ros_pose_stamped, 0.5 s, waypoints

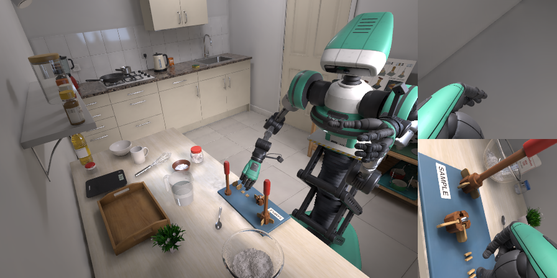R 445 -201 66, 19 -30 -93, 84 55 -1, 6, tips 15 32 125, 15 62 125, 7 43 74, -10 40 66, -21 39 59. L 570 233 583, 81 -58 11, -57 -81 -14, 96, tips 15 12 123, 21 -106 124, 4 -106 125, -13 -107 122, -28 -104 102. Base. Camera 1086 430 855, -49 -72 -49, -79 60 -8
right_pose: {position: {x: 0.4454, y: -0.2012, z: 0.0658}, orientation: {x: 0.467, y: 0.866, z: -0.090, w: 0.158}}
right_gripper: {position: 0.0060}
right_thumb: {thumb_x: 0.0148, thumb_y: 0.0316, thumb_z: 0.1247}
right_index: {index_x: 0.0153, index_y: 0.0623, index_z: 0.1254}
right_middle: {middle_x: 0.0066, middle_y: 0.0430, middle_z: 0.0745}
right_ring: {ring_x: -0.0101, ring_y: 0.0398, ring_z: 0.0656}
right_little: {little_x: -0.0212, little_y: 0.0392, little_z: 0.0593}
left_pose: {position: {x: 0.5702, y: 0.2327, z: 0.5833}, orientation: {x: 0.619, y: -0.249, z: 0.723, w: 0.180}}
left_gripper: {position: 0.0960}
left_thumb: {thumb_x: 0.0150, thumb_y: 0.0120, thumb_z: 0.1231}
left_index: {index_x: 0.0211, index_y: -0.1056, index_z: 0.1242}
left_middle: {middle_x: 0.0040, middle_y: -0.1062, middle_z: 0.1253}
left_ring: {ring_x: -0.0126, ring_y: -0.1069, ring_z: 0.1215}
left_little: {little_x: -0.0281, little_y: -0.1044, little_z: 0.1022}
base: {forward: 0.0000, left: 0.0000, turn_left: 0.000}

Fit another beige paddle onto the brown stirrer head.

right_pose: {position: {x: 0.4560, y: -0.2572, z: 0.0682}, orientation: {x: 0.086, y: 0.981, z: -0.022, w: 0.173}}
right_gripper: {position: 0.0058}
right_thumb: {thumb_x: 0.0146, thumb_y: 0.0311, thumb_z: 0.1243}
right_index: {index_x: 0.0152, index_y: 0.0624, index_z: 0.1258}
right_middle: {middle_x: 0.0066, middle_y: 0.0431, middle_z: 0.0746}
right_ring: {ring_x: -0.0101, ring_y: 0.0398, ring_z: 0.0658}
right_little: {little_x: -0.0208, little_y: 0.0393, little_z: 0.0594}
left_pose: {position: {x: 0.5703, y: 0.2331, z: 0.5834}, orientation: {x: 0.619, y: -0.248, z: 0.723, w: 0.180}}
